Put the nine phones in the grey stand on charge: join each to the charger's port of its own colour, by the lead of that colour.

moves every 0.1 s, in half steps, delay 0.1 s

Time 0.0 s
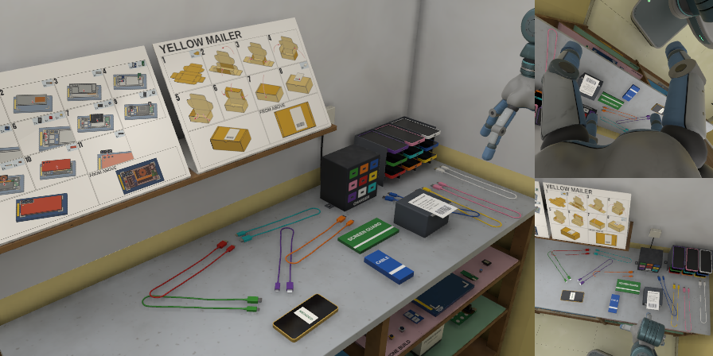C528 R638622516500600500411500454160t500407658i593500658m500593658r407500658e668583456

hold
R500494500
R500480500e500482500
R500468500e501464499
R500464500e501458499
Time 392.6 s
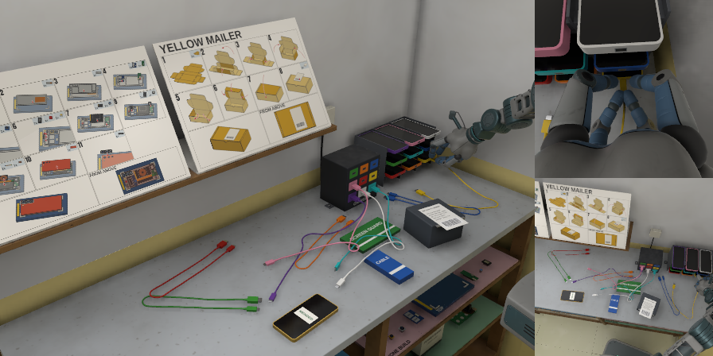C528 R645699658459573555587549500016t500474657i526500657m500509656r491500656e679610565

hold
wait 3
R493500507i499500500m500520502r480500502
R494500502m500524501r477500502
R497500500501500501500m500527502r475500502
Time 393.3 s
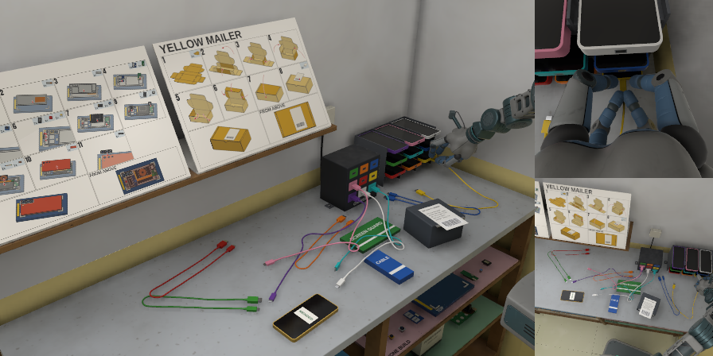C528 R645699658459573555587549501020t500474657i526500657m500513655r487500655e679610565

R503502495m500511501r488500501
Rm500499500r500500501
R506498498m500494500r506500500
R504498496
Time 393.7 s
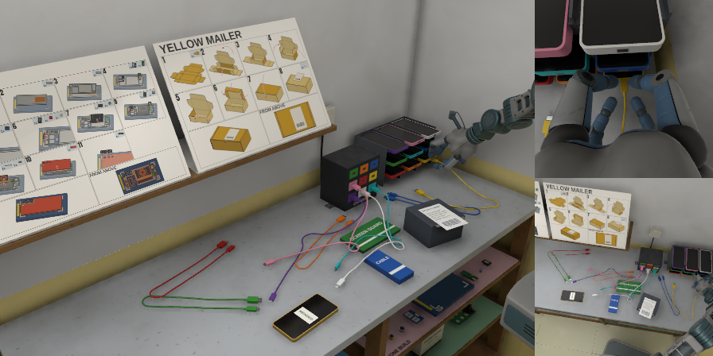C528 R645699658459572555587549501036t500474657i526500657m500529657r470500658e679610565

R506496495
R508494491
R511490485
R517488477
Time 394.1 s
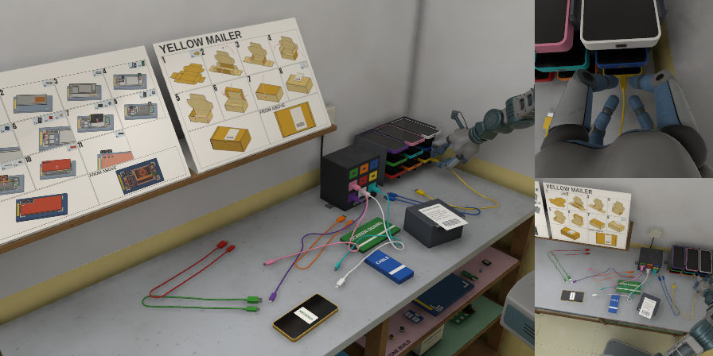C528 R647698656459572555587549501033t500474657i526500657m500526657r474500657e680608564

R521488473
R515492481
hold
R499500499
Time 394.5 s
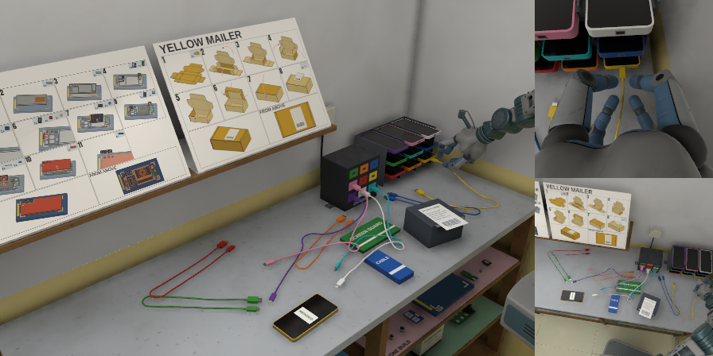C528 R650696652459572556587549501033t500474657i526500657m500526657r474500657e683604561

hold
R501496499
R506474492
R510454481
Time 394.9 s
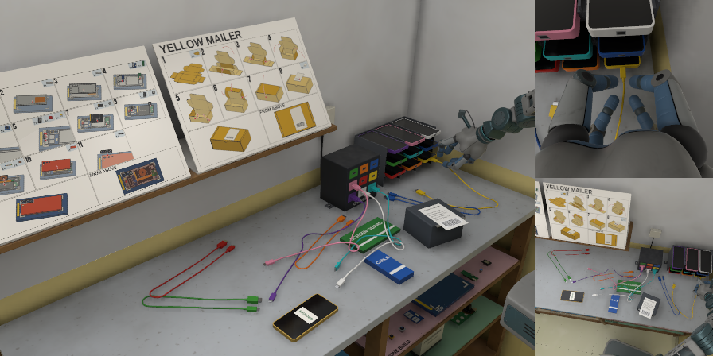C528 R650695651459572555587549500033t500474657i526500657m500526657r474500657e683603561

R496462453500502500500
R475488426500506500500
R457510412500506500500
R453518408499506499500
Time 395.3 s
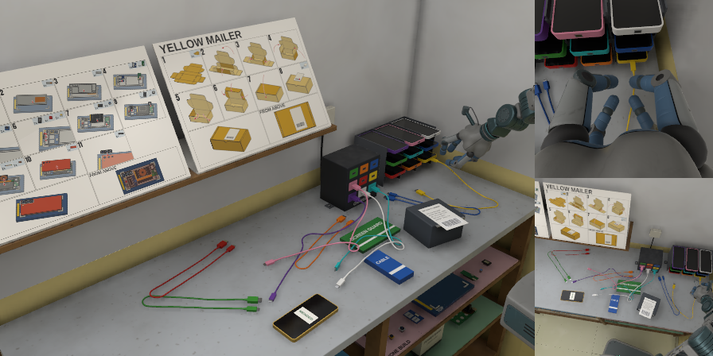C528 R648689640460572557587549498033t500474657i526500657m500526657r474500657e681594553

R455522407499508499500
R452522406500508500500
R452524406500506500500
R457528412500506500500
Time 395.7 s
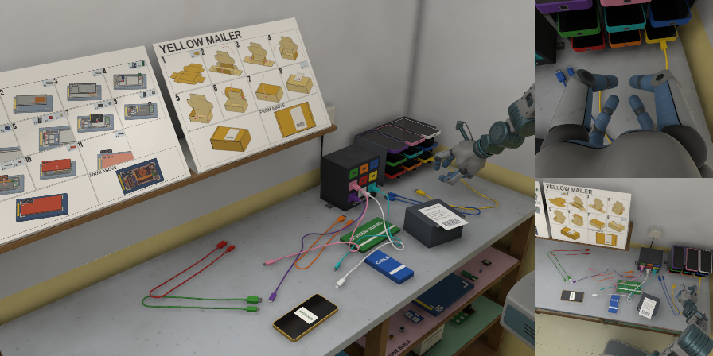C528 R638694620463572559587549494033t500474657i526500657m500526657r474500657e673587545

R466526431499506499500
R476524452499504499500
R486518472
R494510484
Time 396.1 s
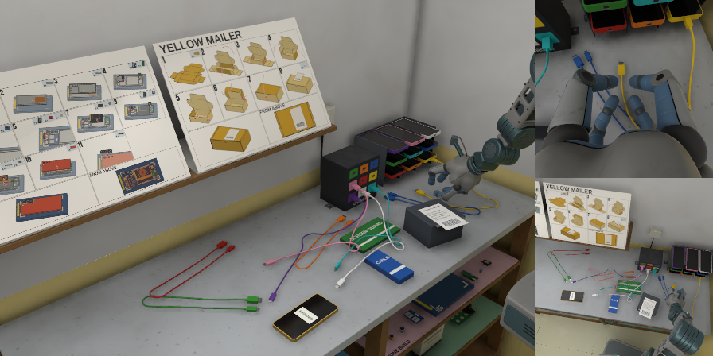C528 R631699606466572560587549491033t500474657i526500657m500526657r474500657e664585542

R498504494
hold
hold
R500500500
hold
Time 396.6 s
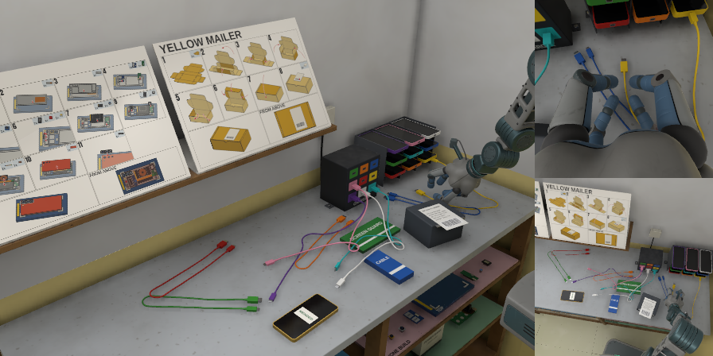C528 R630700605466572560587549491033t500474657i526500657m500526657r474500657e663586542

hold
R490508516t500504500i495500500m500496500r504500500
R484516530500498500500
R487514525t500504500m500496500r504500500
R495506512t500504500i495500500m500496500r504500500
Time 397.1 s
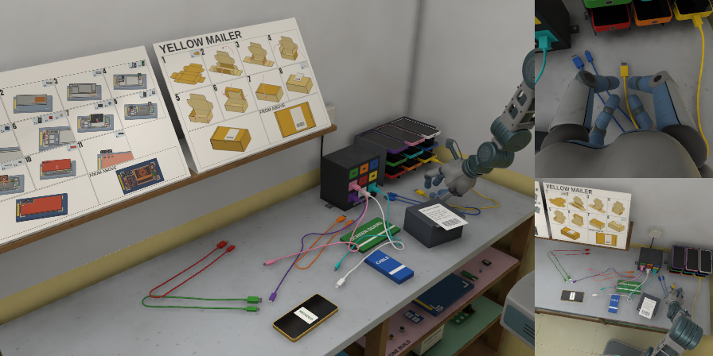C528 R628702609465572560587549491027t500477657i522500657m500523657r477500657e662588545

R489508521501498501500t500504500i496500500m500496500r504500500
R481520536501496501500t500504500m500496500r504500500
R481526533t500503499i494500498m500495498r505500498
R489522521t500513493i479500488m500480489r520500489
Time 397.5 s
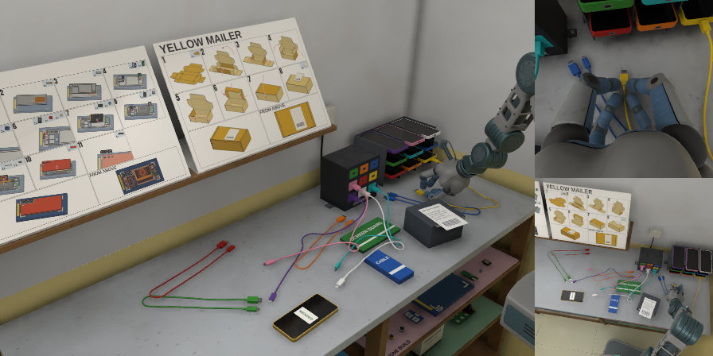C528 R625705615464572559587549493018t500482657i518500657m500519657r481500657e660591549

R492516512t500504498i493500497m500493497r507500497
R494512511t500510495i484500491m500484491r516500491
R494510508t500503499i494500497m500493497r506500497
R495508507t500498501i502500501m500502501r497500501
